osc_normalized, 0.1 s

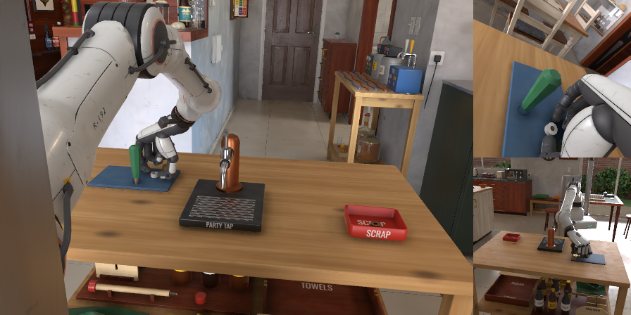R 779 -227 6, 3 3 -100, 79 62 4, 15, tips 25 41 155, 24 93 157, 9 62 106, -14 57 94, -31 55 85. Camera -264 -118 443, 89 -30 -34, -31 -95 3

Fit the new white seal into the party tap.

[0.000, 0.000, 0.000, 0.000, 0.000, 0.000, 0.89, 0.000, 0.019, -0.001, 0.003, -0.015, 0.000, 0.000, 0.000, 0.000, 0.000, 0.000, 0.000, 0.000, 0.000, 0.000]
